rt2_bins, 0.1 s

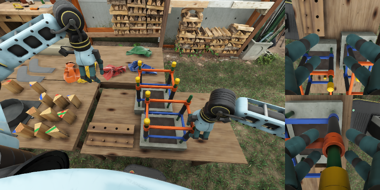R 351 -180 302, 0 0 -100, -99 -15 0, 35, tips 19 -26 131, 19 26 131, -19 27 131, -19 -26 131. L 434 290 466, 0 0 -100, 99 15 0, 36, tips 19 26 131, 19 -26 131, -19 -26 131, -19 26 131. Base. Camera 127 16 798, 59 12 -80, 20 -98 0

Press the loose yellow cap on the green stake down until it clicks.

0 128 129 124 128 128 128 173 128 128 128 128 128 128 128 127 128 128 128 128 128 128 128 128 128 128 173 128 128 128 128 128 128 128 128 128 128 128 128 128 128 128
